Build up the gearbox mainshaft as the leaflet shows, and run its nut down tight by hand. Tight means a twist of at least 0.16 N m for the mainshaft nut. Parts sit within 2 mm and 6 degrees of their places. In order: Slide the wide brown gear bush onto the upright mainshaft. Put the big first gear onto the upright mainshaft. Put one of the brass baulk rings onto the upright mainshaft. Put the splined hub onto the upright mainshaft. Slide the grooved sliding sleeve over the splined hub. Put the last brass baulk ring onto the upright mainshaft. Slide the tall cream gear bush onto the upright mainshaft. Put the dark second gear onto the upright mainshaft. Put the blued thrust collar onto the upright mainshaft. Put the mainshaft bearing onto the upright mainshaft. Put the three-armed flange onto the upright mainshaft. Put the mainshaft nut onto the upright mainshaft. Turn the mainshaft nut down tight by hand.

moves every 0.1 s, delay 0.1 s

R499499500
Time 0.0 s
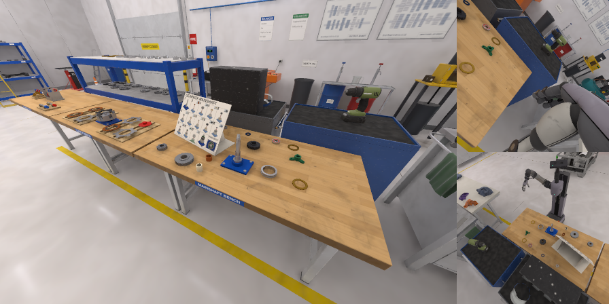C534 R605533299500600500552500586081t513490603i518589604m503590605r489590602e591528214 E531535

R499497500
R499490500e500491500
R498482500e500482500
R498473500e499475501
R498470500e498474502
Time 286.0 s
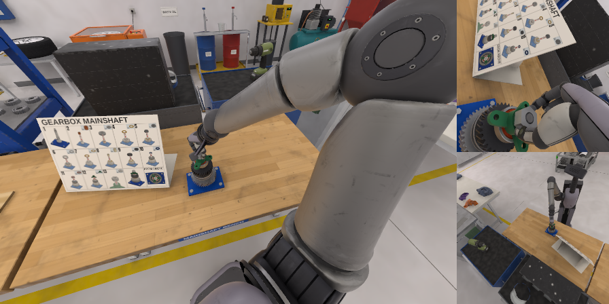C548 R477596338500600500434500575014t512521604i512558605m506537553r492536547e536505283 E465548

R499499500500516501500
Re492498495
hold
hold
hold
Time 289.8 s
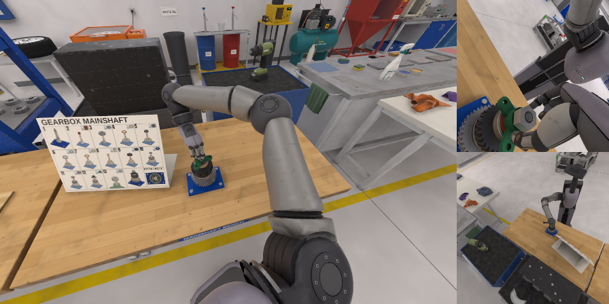C548 R477596338500600500550500414027t513512604i512566605m505537562r492534555e526545322 E465548

Rt500504500i500497500
Rt500505500i500495500
R499500498t500505500
Rt500504500i500496500
Rt500504500i500496500
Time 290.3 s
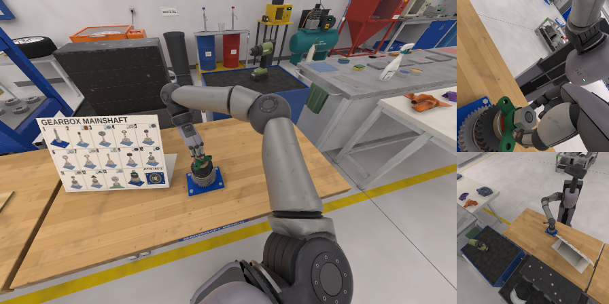C548 R477596338500600500551500414020t513517604i513562605m505536562r492534555e525545322 E465548

R500500499t500504500i500496500
Rt500504500i500496500
Rt500504500i500501500
Rt501505499i501495499
Rt501512497i502487497m501500498r500500498
Rt502519494i503480494m501500497
Rr500500497
Rt502519494i502480494m500500497
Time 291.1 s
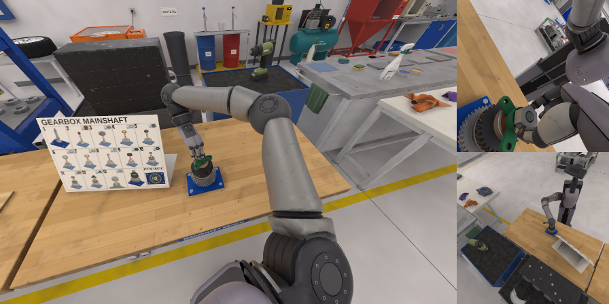C548 R477596338500600500551500414014t513522604i514559605m506536560r492534554e525545322 E465548

Rm500500497r500500498
Rr500500498
Rm500500497r500500498
hold
Rm500500497r500500498
R500499498
hold
Rm500501499r500501498
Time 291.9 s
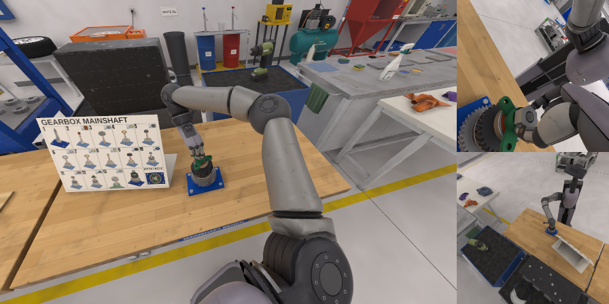C548 R477596338500600500551500414014t512522604i513558605m506537554r492534549e526545321 E465548

R500498498
hold
hold
R500499498500510500500i503481494r500501499
R500499498500521500500
R500499498501537500500
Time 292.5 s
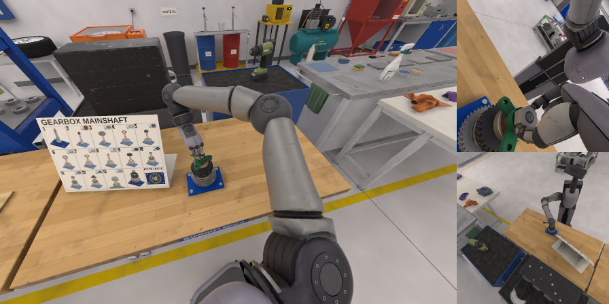C548 R477596337500600500546500411014t512521604i513558605m506537553r492535547e526545321 E465548

R500499498501550500500
R500498498500559500500
R500498498500561501500
R500498498500562501500
R500498498500562500500
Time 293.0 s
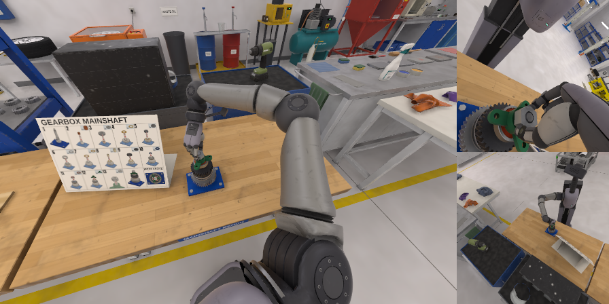C548 R477596337500600501468501405014t512521604i513558605m506537553r492536547e540544321 E465548

R500498498499562500500
R499498498500562500500
R499499498500562501500t505519494e542495479
R499498498501561501500
R499498499500560501500
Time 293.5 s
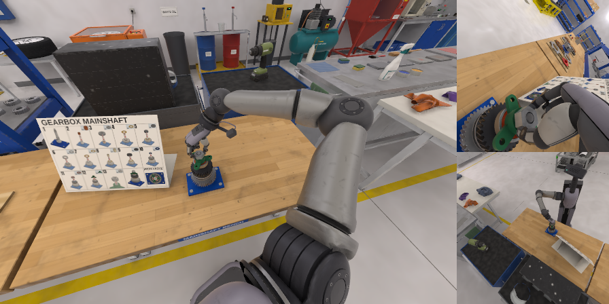C548 R477597337501600500402501481014t508522604i515558605m506537553r492536547e564541312 E465548

R499500499500496500500t511519494
hold
Rt514520494i500482494
hold
R500499498
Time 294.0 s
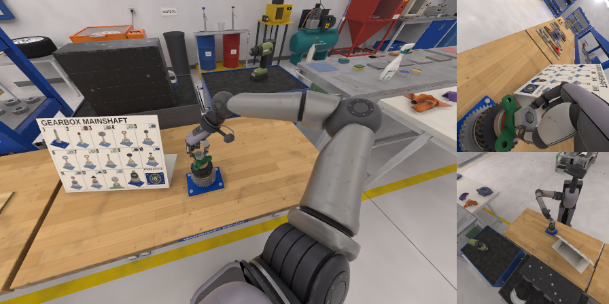C548 R477597337501600500402501478014t512521604i513558605m506537553r492536547e564542311 E465548

Rt507522493i502480494
Rt509534485i506470487r500500501
Rt509539480i507465482
R499500498500504500500t510540479i508463481
R499500498500509500500r500501500
R499499498500513500500
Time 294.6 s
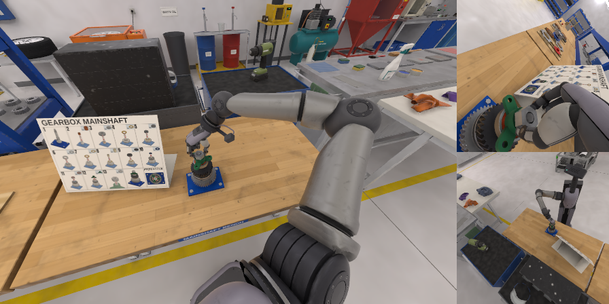C548 R477597337501600500402501480013t511522604i513558605m506537553r492536548e564542312 E465548

R499499498500515500500
R499500499500515500500
R499500499501515500500
R499499499501515500500t515540479
R499499500500515500500
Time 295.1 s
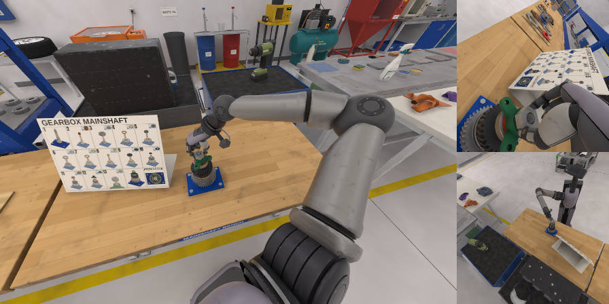C548 R477597337501600500400501501013t507522604i513558605m506537553r492537547e565539310 E465548

R499499500500512500500
R499499500500509500500
R499500500500507500500t518540478i506463480
R500499500500506500500
R499500500500500500500
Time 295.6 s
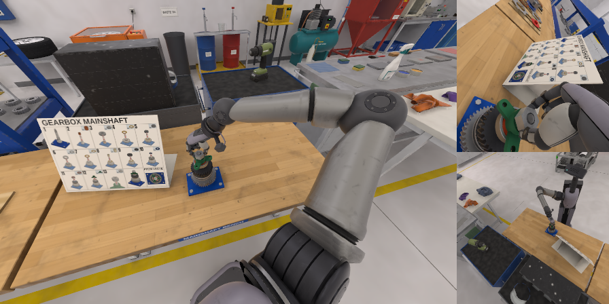C548 R477597337500600500401500516013t505522603i515557605m506537553r492537547e566535307 E465548

R499500499500498500500t520540477i506463480
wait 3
Rt518534484i504468485
Rt508514497i500487497
Rt500499500i500501500
Rt500498500i500502500
